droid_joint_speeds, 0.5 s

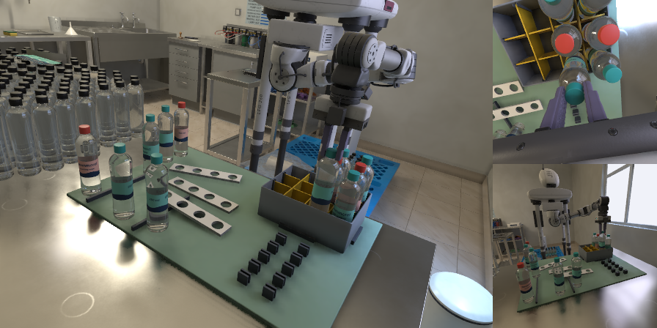R joints -94 103 80 102 -105 -97 -11, 608 322 238, 0 0 -100, -1 100 0, 25. Torso joints 617. Base. Camera 1297 517 513, -77 -47 -43, -56 82 11

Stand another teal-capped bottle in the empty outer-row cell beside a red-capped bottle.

[-0.01, -0.07, 0.10, 0.07, 0.09, 0.10, 0.00, 0.57, -0.002, 0.000, 0.000, 0.000]
